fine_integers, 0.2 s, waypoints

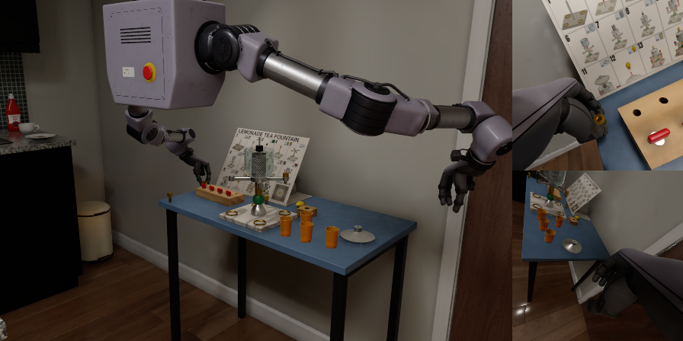R 397 -644 218, -1 5 -100, 73 69 3, 34, tips 14 22 125, 23 70 125, 5 71 125, -11 40 66, -27 38 60. L 561 451 41, -1 -26 -96, -100 4 0, 17, tips 15 -30 125, 22 -61 126, 5 -62 125, -11 -40 66, -27 -37 60. Base. Camera -743 -930 562, 75 62 -24, 64 -77 1
39746,-64399,21835,-12315,-28580,-665,3372,1449,2213,12488,2259,7047,12525,500,7124,12538,-1130,4010,6615,-2703,3756,5951,56078,45078,4081,20340,-21205,2724,1689,1507,-2996,12493,2168,-6123,12641,500,-6246,12535,-1128,-3990,6614,-2697,-3731,5983,0,0,0

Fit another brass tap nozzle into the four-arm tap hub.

39740,-64402,21836,-12315,-28579,-665,3393,1461,2221,12489,2239,7044,12527,500,7122,12497,-1158,4085,6540,-2717,3793,5939,56063,45072,4062,20338,-21204,2721,205,1522,-3003,12374,2178,-6117,12504,500,-5746,12535,-1131,-3990,6604,-2699,-3732,6018,-2,8,0
